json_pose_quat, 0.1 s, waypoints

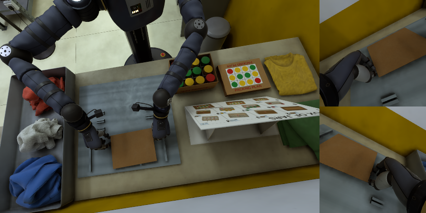R 561 -429 25, 8 24 -97, 94 -34 0, 4, tips 14 34 124, 15 61 126, 6 44 74, -10 40 66, -21 39 60. L 635 -220 24, -9 -24 -97, -94 33 0, 0, tips 15 -43 122, 17 -53 123, 6 -44 70, -10 -40 62, -21 -39 56. Base. Camera 729 -193 733, -27 8 -96, 47 88 -6
{"right": {"position": [0.561, -0.429, 0.025], "rotation": [0.076, -0.811, -0.570, -0.105], "gripper": 0.004, "thumb": [0.014, 0.034, 0.124], "index": [0.015, 0.061, 0.126], "middle": [0.006, 0.044, 0.074], "ring": [-0.010, 0.040, 0.066], "little": [-0.021, 0.039, 0.060]}, "left": {"position": [0.635, -0.220, 0.024], "rotation": [0.106, 0.574, -0.809, 0.073], "gripper": 0.000, "thumb": [0.015, -0.043, 0.122], "index": [0.017, -0.053, 0.123], "middle": [0.006, -0.044, 0.070], "ring": [-0.010, -0.040, 0.062], "little": [-0.021, -0.039, 0.056]}, "base": [0.000, 0.000, 0.000]}

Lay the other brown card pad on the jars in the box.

{"right": {"position": [0.561, -0.427, 0.025], "rotation": [0.077, -0.810, -0.571, -0.107], "gripper": 0.003, "thumb": [0.016, 0.033, 0.124], "index": [0.015, 0.060, 0.125], "ring": [-0.010, 0.040, 0.065]}, "left": {"position": [0.633, -0.223, 0.025], "rotation": [0.107, 0.572, -0.810, 0.074], "thumb": [0.016, -0.045, 0.121], "index": [0.017, -0.050, 0.122], "middle": [0.006, -0.044, 0.069], "ring": [-0.010, -0.040, 0.061], "little": [-0.020, -0.040, 0.055]}}
